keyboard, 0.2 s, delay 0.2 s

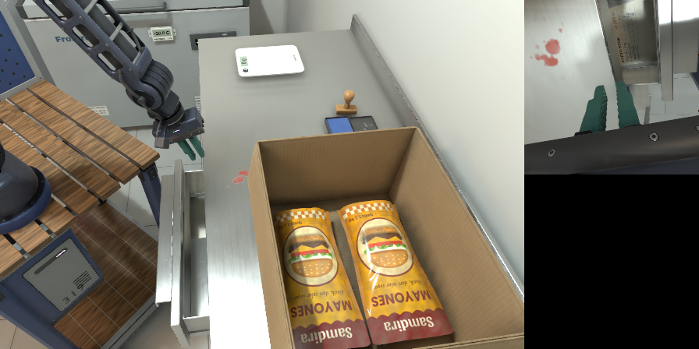R -164 689 660, 31 95 2, -94 31 -13, 14. Camera 1635, 0 76 65, 100 0 0

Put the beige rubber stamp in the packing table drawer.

> d40 r13 w23 k1 j2 z40
